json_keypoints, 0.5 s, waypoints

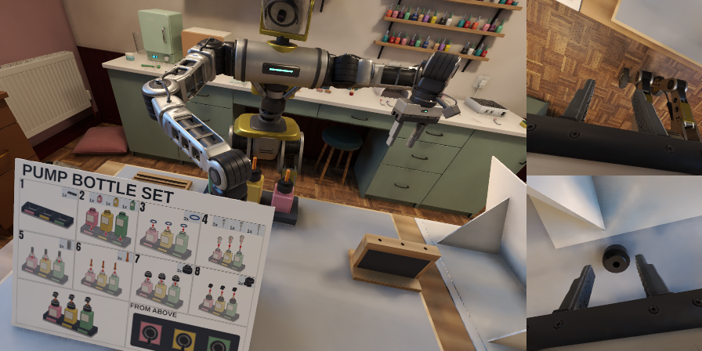R 563 -120 67, 0 0 -100, -17 -99 0, 57. L 300 360 223, 0 0 -100, 2 -100 0, 52. Base. Camera 899 -98 533, -78 9 -62, 2 99 11
{"right": {"points": [563.4, -119.9, 187.2, 569.7, -82.3, 67.1, 556.6, -158.1, 67.3]}, "left": {"points": [299.7, 359.5, 342.9, 300.6, 323.6, 222.9, 299.4, 395.6, 223.0]}, "base": [0.0, 0.0, 0.000]}

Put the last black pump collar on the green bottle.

{"right": {"points": [557.3, -121.7, 145.9, 563.8, -84.1, 25.9, 550.8, -159.8, 26.0]}, "left": {"points": [299.9, 359.9, 343.0, 300.7, 323.9, 223.0, 299.6, 395.9, 223.0]}}
